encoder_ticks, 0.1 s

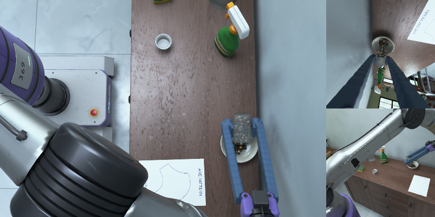R joints 32 64 67 40 77 -146, 813 -187 94, 7 70 -71, -99 -3 -13, 54. Torso joints 201. Camera 573 -230 997, 0 11 -99, 100 0 1
2414,2772,2807,2506,2924,387,54,201

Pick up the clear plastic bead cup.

2429,2803,2765,2531,2977,389,45,201
